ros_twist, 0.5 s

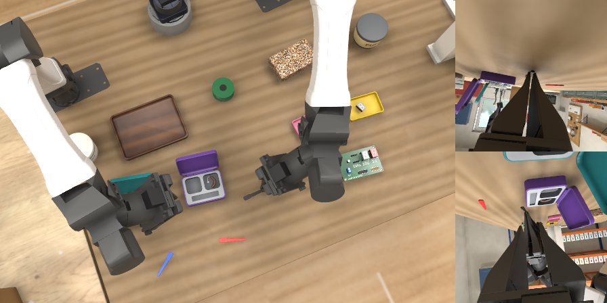R 422 -190 960, 8 75 -65, -100 10 -2, 22. L 469 -4 893, -3 -74 -68, 100 -4 0, 4. Camera 570 -152 1817, -22 12 -97, 47 88 0

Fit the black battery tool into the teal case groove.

right_twist: {linear: {x: -0.001, y: 0.000, z: 0.000}, angular: {x: 0.00, y: 0.00, z: 0.00}}
right_gripper: {position: 0.022}
left_twist: {linear: {x: -0.031, y: -0.089, z: 0.073}, angular: {x: -0.03, y: 0.00, z: -0.04}}
left_gripper: {position: 0.002}
